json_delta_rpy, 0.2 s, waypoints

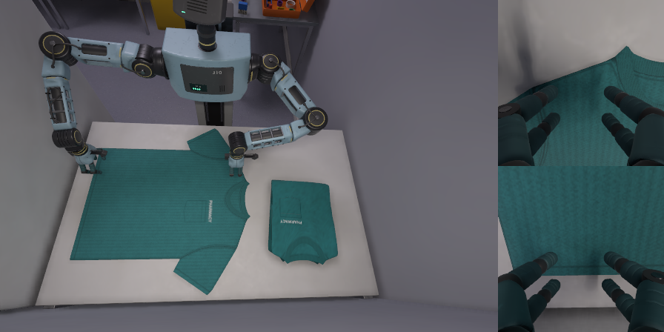R 358 -490 45, 0 0 -100, 100 -1 0, 52, tips 19 -34 131, 19 34 131, -19 34 131, -19 -34 131. L 359 118 47, 0 0 -100, 100 0 0, 51, tips 19 34 131, 19 -34 131, -19 -34 131, -19 34 131. Base. Camera 832 81 1056, -43 9 -90, 2 100 9

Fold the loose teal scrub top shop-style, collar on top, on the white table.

{"right": {"position": {"x": 1.1, "y": -0.9, "z": -14.6}, "rotation": {"roll": -0.1, "pitch": -0.1, "yaw": 0.0}, "thumb": {"thumb_x": 0.0, "thumb_y": 0.3, "thumb_z": -0.7}, "index": {"index_x": 0.0, "index_y": 0.4, "index_z": 0.0}, "middle": {"middle_x": 0.0, "middle_y": 0.4, "middle_z": 0.0}, "ring": {"ring_x": 0.0, "ring_y": -0.4, "ring_z": 0.0}}, "left": {"position": {"x": 0.4, "y": -0.7, "z": -15.0}, "rotation": {"roll": 0.0, "pitch": 0.1, "yaw": 0.0}, "grip": 0.47, "thumb": {"thumb_x": 0.0, "thumb_y": 0.2, "thumb_z": 0.0}, "index": {"index_x": 0.0, "index_y": -0.9, "index_z": 0.3}, "middle": {"middle_x": 0.0, "middle_y": -0.9, "middle_z": 0.3}, "ring": {"ring_x": 0.0, "ring_y": -0.1, "ring_z": 0.3}}, "base": {"forward": 0.0, "left": -0.1, "turn_left": 0.0}}
